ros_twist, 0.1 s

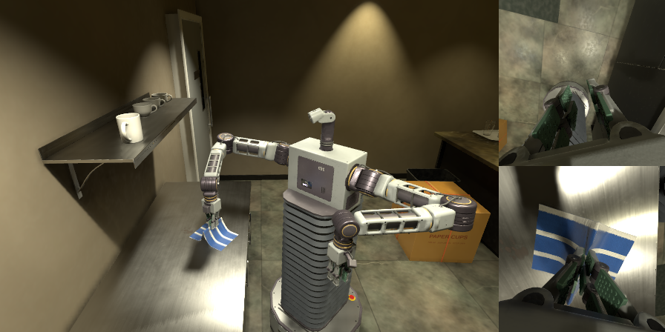R 535 -301 74, 0 1 -100, -25 97 1, 4. L 458 359 140, 0 -1 -100, 96 -27 0, 29. Camera 1216 727 944, -62 -67 -41, -73 68 -3

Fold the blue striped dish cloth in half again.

right_twist: {linear: {x: -0.021, y: 0.081, z: 0.166}, angular: {x: 0.00, y: 0.01, z: 0.17}}
right_gripper: {position: 0.005}
left_twist: {linear: {x: 0.000, y: 0.000, z: 0.000}, angular: {x: 0.00, y: 0.00, z: 0.00}}
left_gripper: {position: 0.029}
